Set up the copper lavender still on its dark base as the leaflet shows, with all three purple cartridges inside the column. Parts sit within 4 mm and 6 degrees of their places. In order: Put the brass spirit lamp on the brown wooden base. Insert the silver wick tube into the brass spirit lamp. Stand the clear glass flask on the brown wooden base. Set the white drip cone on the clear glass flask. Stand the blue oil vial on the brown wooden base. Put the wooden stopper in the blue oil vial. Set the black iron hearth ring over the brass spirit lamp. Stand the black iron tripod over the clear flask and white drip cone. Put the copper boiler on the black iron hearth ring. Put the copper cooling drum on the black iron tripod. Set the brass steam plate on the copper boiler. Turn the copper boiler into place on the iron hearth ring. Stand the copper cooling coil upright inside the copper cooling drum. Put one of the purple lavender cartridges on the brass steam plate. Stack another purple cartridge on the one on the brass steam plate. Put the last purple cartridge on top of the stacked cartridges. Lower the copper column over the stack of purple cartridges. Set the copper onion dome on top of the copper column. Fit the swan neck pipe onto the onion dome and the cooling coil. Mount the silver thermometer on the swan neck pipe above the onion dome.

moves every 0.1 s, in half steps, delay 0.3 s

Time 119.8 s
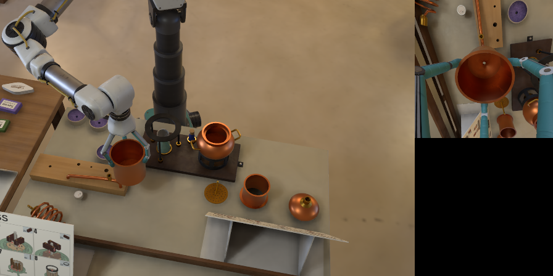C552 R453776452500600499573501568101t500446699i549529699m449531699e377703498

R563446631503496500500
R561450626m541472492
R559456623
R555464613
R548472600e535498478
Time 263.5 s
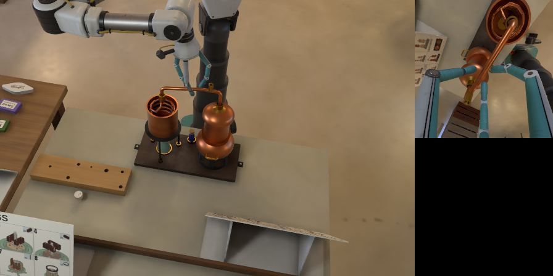C552 R503745494517598496515502599034t500476699i521512700m480512700e404682503

R476436489499480501500i505503500
R449456472497468503500
R423490459498458504500
R410520451497452506500
R405542449497450506500
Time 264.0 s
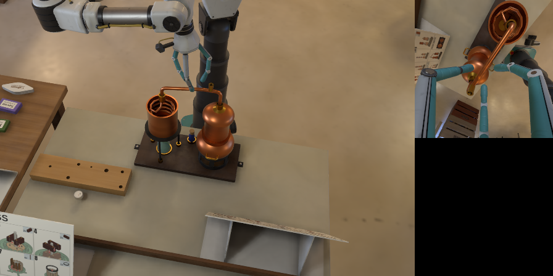C552 R502736493517599496511502599049t500469699i526516700m473516700e404679502

R408556449496450504500
R410564451496450504500
R412568451496450504500
R414570452496450504500
R414572452496450504500
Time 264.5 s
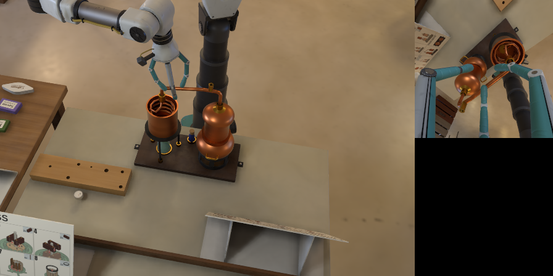C552 R483741483515599500477504597050t500469699i527516700m473516700e392674520

R415574454496448504500
R416576455496448504500
R416576455494448505500
R416576455493450504500
R418578456493450504500
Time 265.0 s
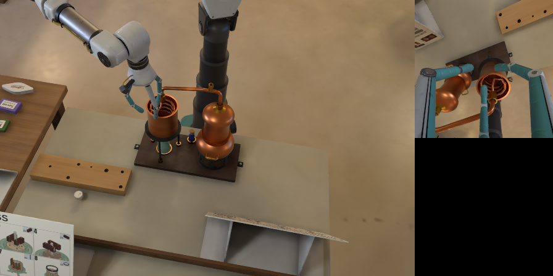C552 R468754474512599502448505585050t500469699i527516700m473516700e389672526

R418578456496450504500
R419578455496450504500
R419578455496450504500
R419578455494450505500
R419578458494450505500
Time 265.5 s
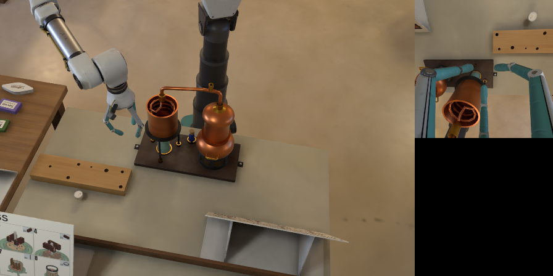C552 R451770465509600503422505562050t500469699i527516700m473516700e389672527

R419578458494448505500
R419578458496448504500
R418578456496450504500
R418578456496450504500
R418576456494450505500
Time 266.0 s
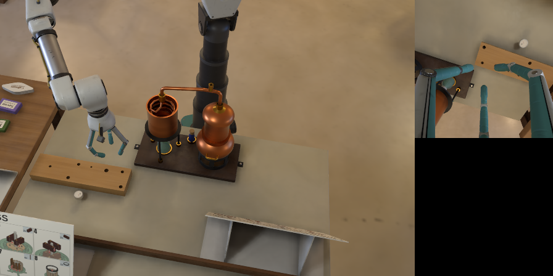C552 R433788455505600503404504529050t500469699i527516700m473516700e391678523

R419578458494450505500e522538465
R422574458494450505500
R426570460494454505500
R435560465496458504500
R447550473496466504500
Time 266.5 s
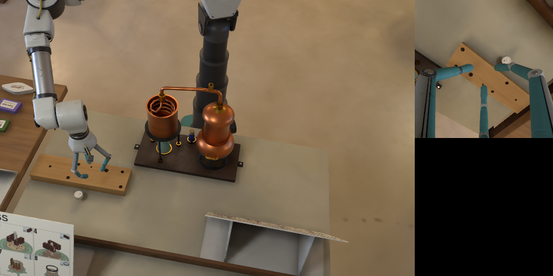C552 R418802447502600503400502498050t500469699i527516700m473516700e393684519

R461534482497476503500
R478520491497486503500
hold
hold
hold
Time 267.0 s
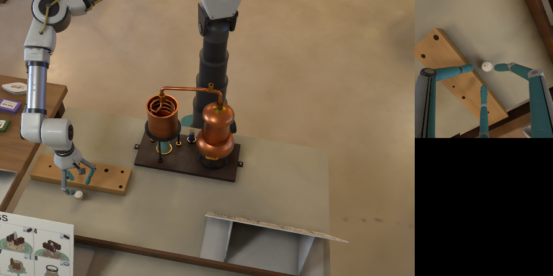C552 R405815439500600501404500472050t500469699i527516700m473516700e398690513

R503496503
R503496503500500500500
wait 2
R504514502500494500500
R506534503501488499500
R506554503501484499500
R504564504501486499500
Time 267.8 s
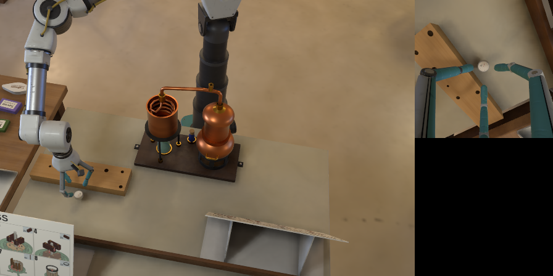C552 R403816438499600500405499469050t500469699i527516700m473516700e398691513

R503562503
R503552503
R503534503497498500500
R503516503
hold
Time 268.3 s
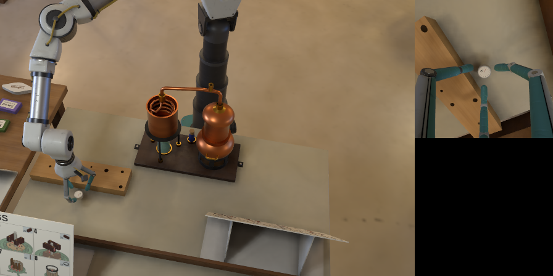C552 R404826439500600501408501461050t500469699i527516700m473516700e402698510

hold
hold
hold
hold
R501494504
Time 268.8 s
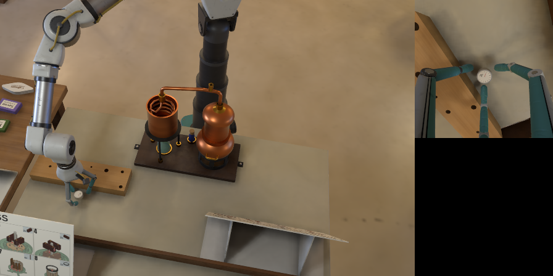C552 R404830438500600500408500460050t500469699i527516700m473516700e404701509

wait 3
R501496501t500502500i498498500m502498500
Rt500505500i496497500m504497500
Ri496497500m504497500
Rt500505500i495497500m505498500
Rt500504500i495498500m505498500
Rt500504500i495498500m504498500
Rt500504500i495497500m504497500
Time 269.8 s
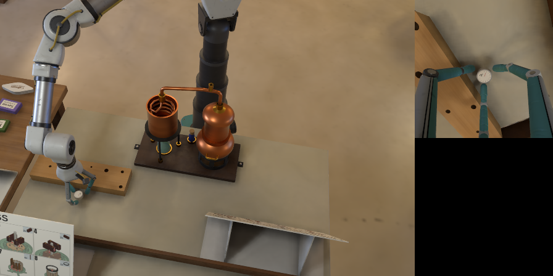C552 R404830438500600500408500460040t500474699i523513700m477513700e403701509

Rt500504500i496497500m504497500
Rt500504500i500500499m501500500
Rt500502500i496498499m504498499
Rt500505498i490495497m509495497
Rt500509497i485491495m514491495
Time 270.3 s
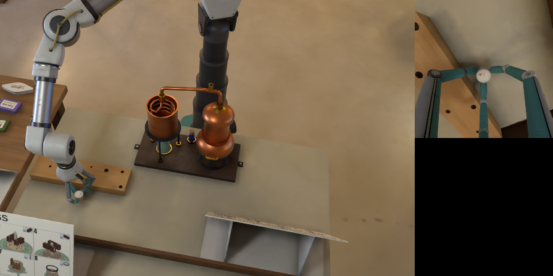C552 R404830438500600500408500460029t500479699i518510700m481510700e403701509

R503494503t500510497i485491495m516492495
R503484503i485492495
R504470504500498500500
R507452507500496500500
R514434509500492500500
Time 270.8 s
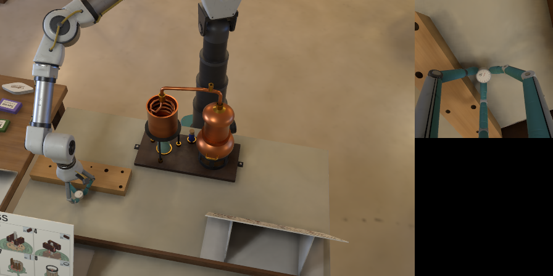C552 R404830438500600500408500460026t500481699i517509699m482510700e403701509

R528418515500486500500
R542404521500482500500
R560394529500478500500
R574390538501478501500
R585388544503476500500
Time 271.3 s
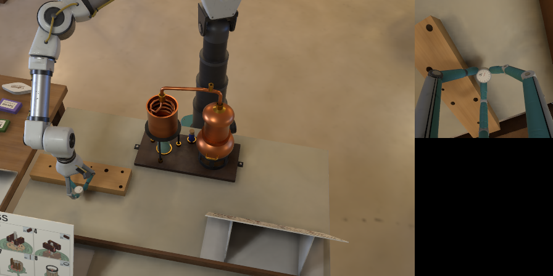C552 R406820439500600500410500456026t500481699i517509699m482510700e398692513

R592390545503476500500
R598392548501474499500
R600396548501474499500
R602398550501474499500
R603400551503474500500
